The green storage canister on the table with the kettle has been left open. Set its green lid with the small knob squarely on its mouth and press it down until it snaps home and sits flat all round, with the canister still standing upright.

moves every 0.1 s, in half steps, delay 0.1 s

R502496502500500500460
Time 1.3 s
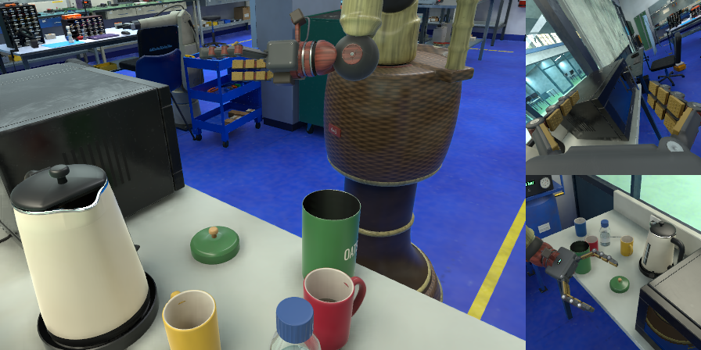C528 R477540453406507533533543584132e559440472

R501500496501498496460
R500504484504494493460
R499510467505486487500
R497518450509480479460
R497522440510478475460
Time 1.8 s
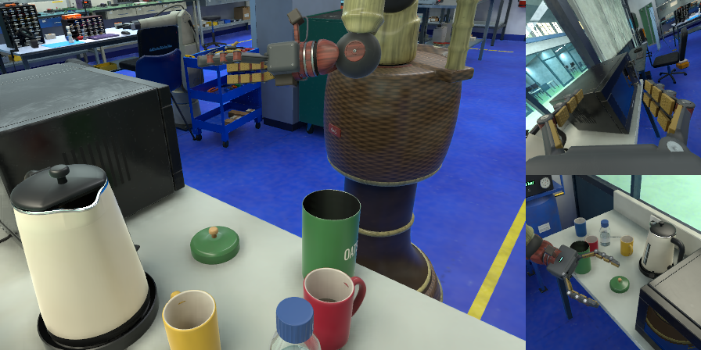C528 R477542447405513527530538588116e560439472

R497524438510476474460
R499522438510476474460
R499522440510476474460
R499524440510476474460
R497524440510476474462
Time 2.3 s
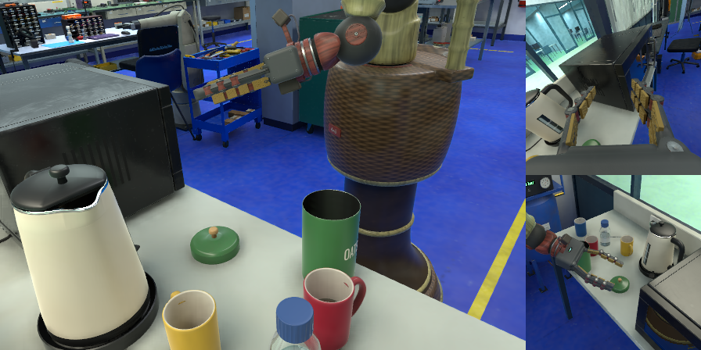C528 R476550430406534510518522596070e561436473

R497526440510476474500
R498528442510474474500
R498528442510474474500
R498528444510476474500
R498530444510476474500
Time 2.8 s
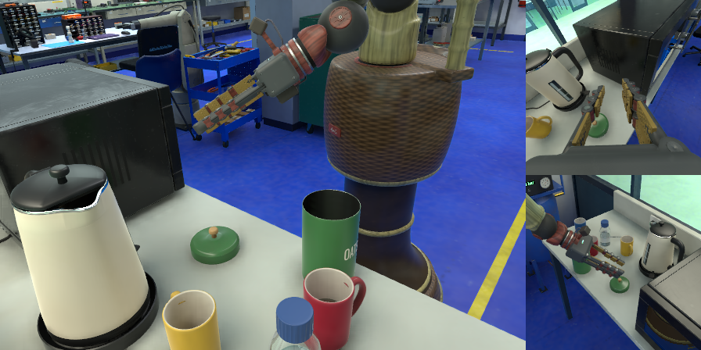C528 R475558413417555495500510599037e558434474

R499534447510476474500
R499536447510476474500
R499540451510476474500
R500544455510476474500
R501546459510476474500
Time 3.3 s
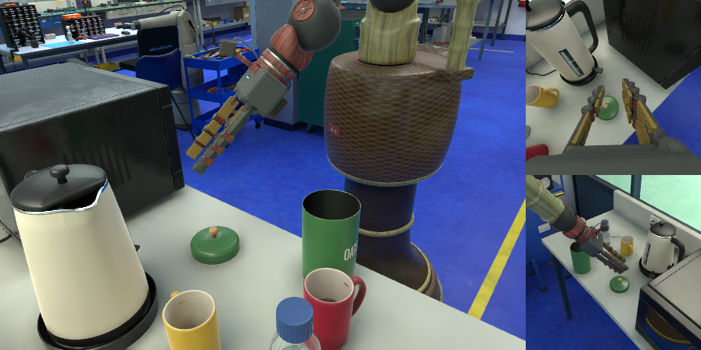C528 R474569398435575486481502598037e552437471

R501548467510478475500
R501550478509478477500
R501542488506482481500
R500528498505488487500
R503514503502492492500
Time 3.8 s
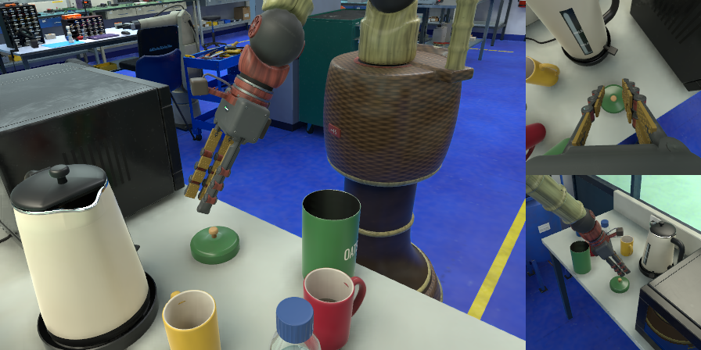C528 R474582390455587483464500593037e544444466

hold
R503498505500500500500
hold
hold
R503504505
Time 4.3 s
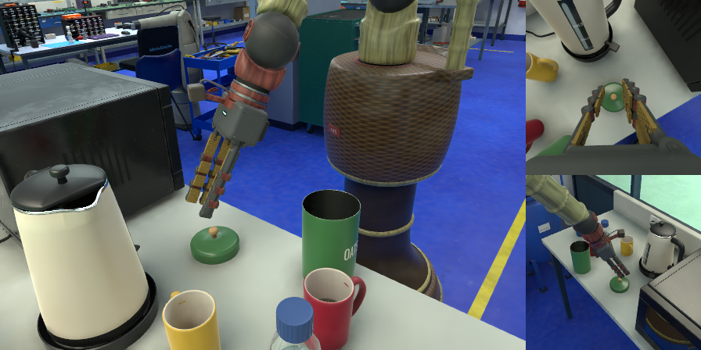C528 R474584390457588482462500592037e542445465

R509512506
R513524507
R511534506
R507540504
R503538503500498500500
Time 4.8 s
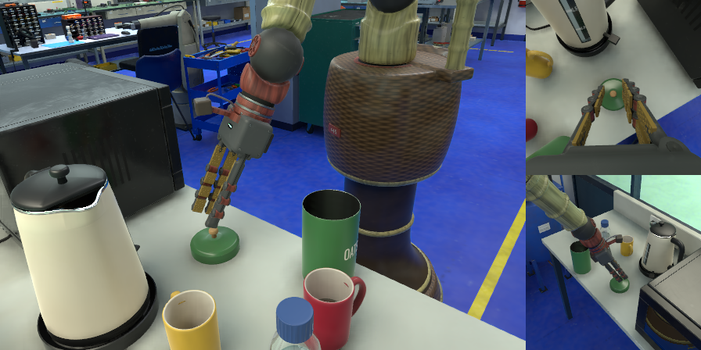C528 R476590391457588482462500592037e542448464

R503530503
R503520505498500500463
R503510505
R502504502
R502504502
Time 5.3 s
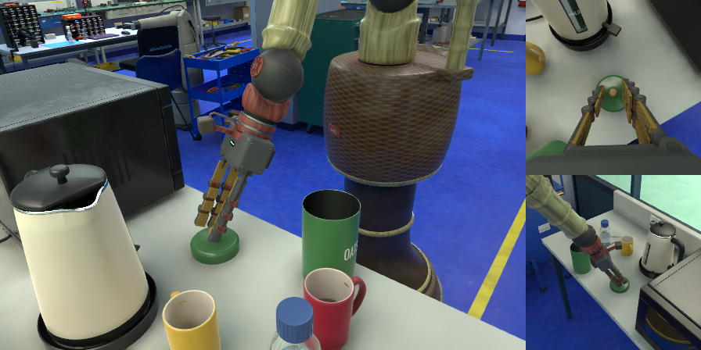C528 R477597391457588482461500592035e540453461

hold
hold
hold
hold
R502504502498500500500
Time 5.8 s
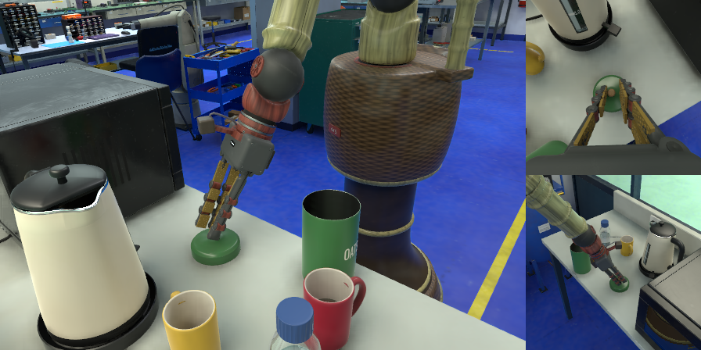C528 R476596391457588482461499592023e540453461

hold
hold
R501486504
R501464504
R502426502497494503500
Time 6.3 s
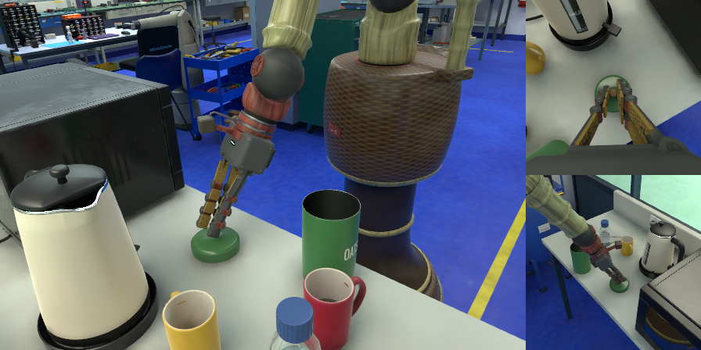C528 R477595391457588482461500592015e541453461

R503402505497488505500
R505392503497486505500
R512396503497486503500
R525402497499486506500
R544412495499486506500
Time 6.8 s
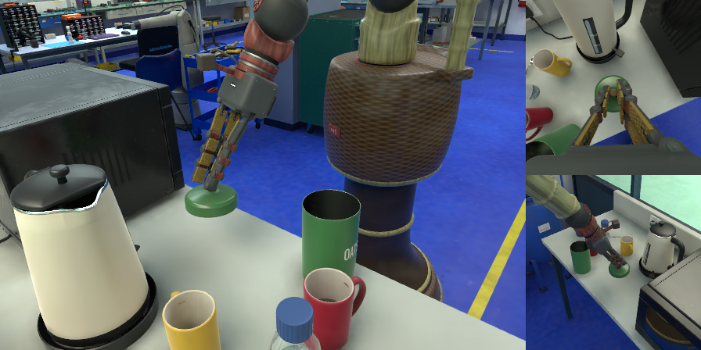C528 R478570391456586474451501587015e546437471

R567430492497486505500
R584452490497486505500
R588474489497486505500
R582488489497488503500
R563498493498490502500
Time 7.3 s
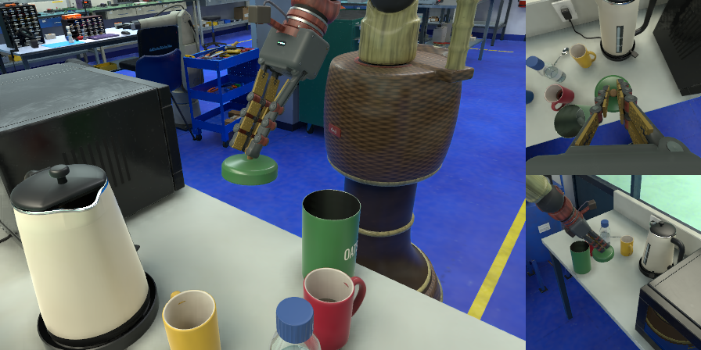C528 R497557388455582466440500580015e559425479

R541500499
R520500502500496500500
R506496501
hold
hold
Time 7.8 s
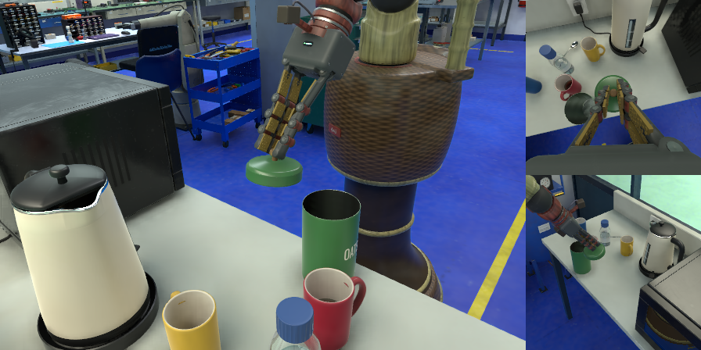C528 R505557387456582464437500577015e563424480

hold
hold
R501494504
R503492507
hold
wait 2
